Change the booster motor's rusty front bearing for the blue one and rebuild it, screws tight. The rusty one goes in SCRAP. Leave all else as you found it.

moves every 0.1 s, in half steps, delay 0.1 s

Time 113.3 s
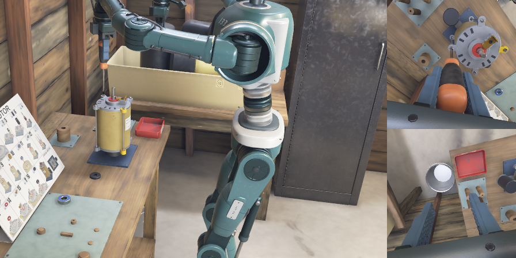C526 R480636733500600500490500400050e537590779 L433641672500600500556500417029e470598608

L500504500500380500500
L498504499500388500500e499502502
L498504499500426500500
hold
hold
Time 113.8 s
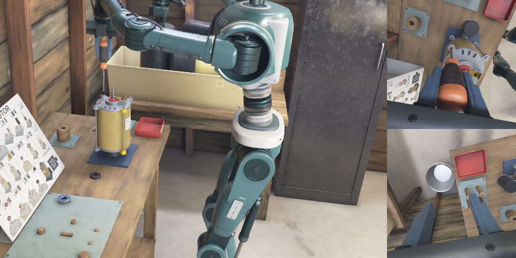C526 R480635733500600500490500400050e537589779 L433641673500600500600500498029e470598609

L498504499500500500500
hold
L500494500
L500486500500508500500
L500484500500548500500
L500492500500594500500
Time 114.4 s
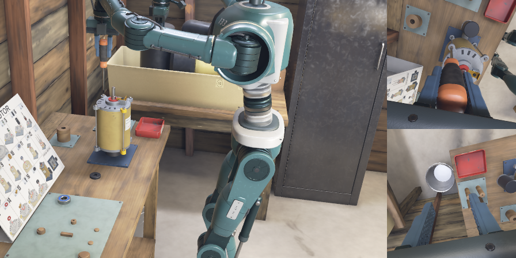C526 R480636733500600500490500400050e537590779 L433639672500600500600500495029e470598609

L500498500498616501500e502494499
L500500500498618501500
L500498500500618500500
L500498500500620500500e499496498
L501500498498620499500
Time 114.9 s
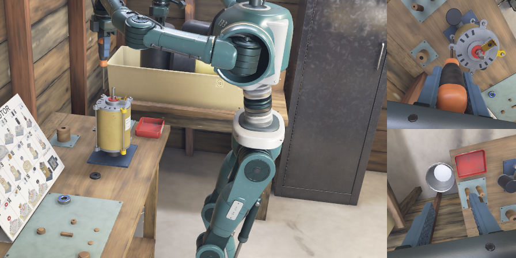C526 R480635733500600500490500400050e537590779 L433639673500600500546500411029e471597609

L500500500498620499500
L500502500500620500500
L500500500500618500500e501494498
L500500500499618502500
L498498499499620502500
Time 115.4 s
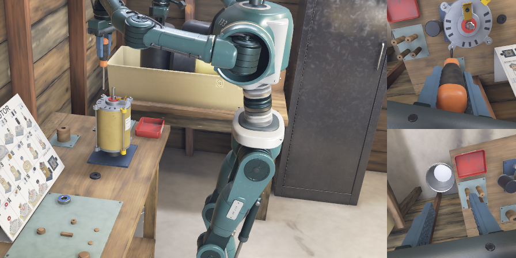C526 R480636733500600500490500400050e537590779 L433639672500600500443500418029e471597609

L500498500498620499500
L500500500498620499500e502496501
L500500500499620502500
L500500500499620502500
L500500500500620500500
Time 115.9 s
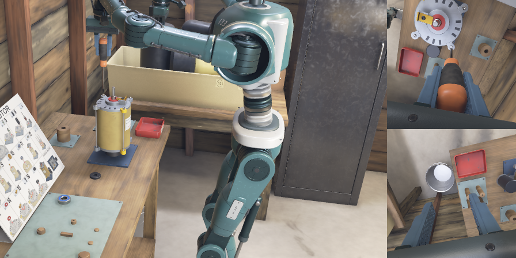C526 R480636733500600500490500400050e537590779 L433639672500600500401500512029e471596609

L500502500498618499500e502498499
L500502500499620502500
L500502500499620502500
L500502500500620500500
L500504500498610499500e501496502
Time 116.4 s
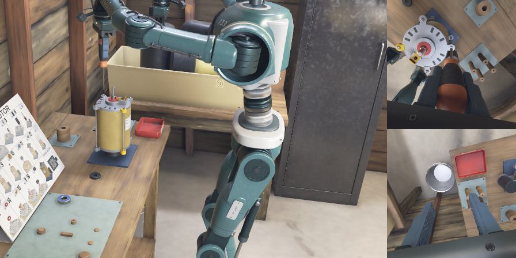C526 R480636733500600500490500400050e537590779 L433639672500600500465500594029e471597609

L500508500500570500500
L500512500500520500500
L500510500500456500500
L500506500500408500500
L500506500500384500500
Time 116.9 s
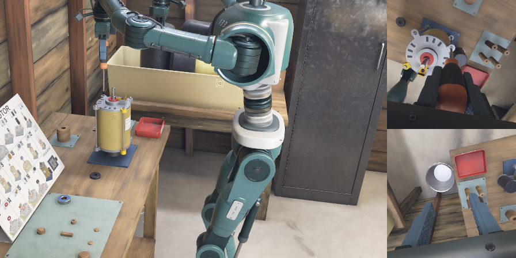C526 R480635733500600500490500400050e537590779 L433641672500600500484500599029e471597609

L500506500501380498500e498500499
L498506499501380498500
L500506500501378498500
L500506500500378500500
L500506500500380500500e501500498
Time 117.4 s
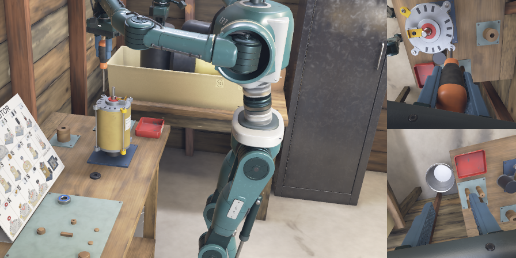C526 R480636733500600500490500400050e537589779 L433641672500600500405500533029e470598609

L498504499502378499500
L498504499502378499500
L498504499500380500500
L500504500500378500500
L500504500500378500500e501500496
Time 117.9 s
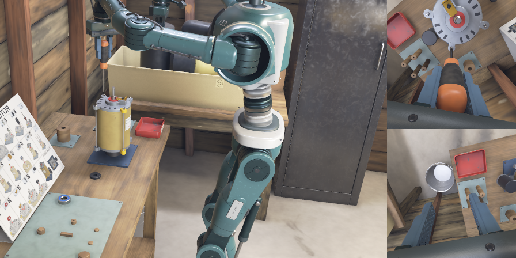C526 R480635733500600500490500400050e537590779 L433641672500600500427500432029e470598609

L498504499502378501500
L498504499502380499500
L498504499501380498500
L500504500500380500500e500500500
L500504500500378500500
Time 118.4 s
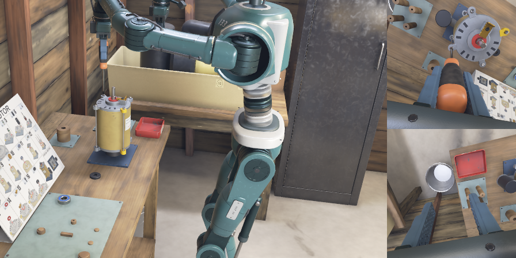C526 R480636733500600500490500400050e537590779 L433641672500600500527500404029e470599609

L498504499502380501500
L498504499500380500500
L498504499500380500500e499498502
L498504499500386500500
L500504500500426500500
